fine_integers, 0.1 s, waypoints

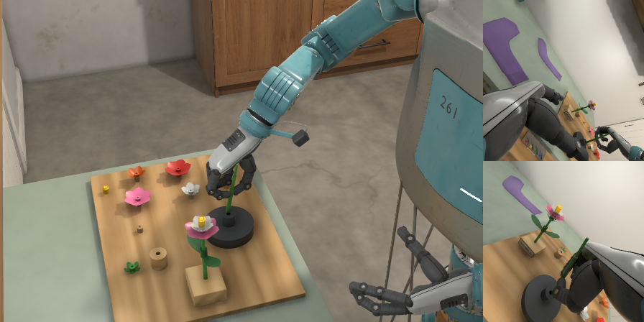R 421 -256 114, 4 3 -100, 100 1 4, 0, tips 17 35 106, 19 54 108, 6 43 69. L 303 54 180, 31 -95 2, -88 -27 40, 96, tips 15 12 123, 21 -106 124, 4 -106 125. Camera 787 598 924, -33 -72 -62, -90 43 -1
42062,-25561,11394,21998,22317,709,0,1743,3472,10614,1882,5377,10797,640,4348,6879,30291,5428,17993,15224,-6892,11437,9600,1516,1193,12311,2122,-10561,12426,405,-10615,12531

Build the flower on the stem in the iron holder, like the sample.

42076,-25316,11262,22084,22380,883,0,1756,3723,10511,1910,5111,10658,628,4346,6962,30318,5428,18003,15225,-6897,11436,9600,1515,1192,12312,2123,-10561,12426,405,-10614,12531
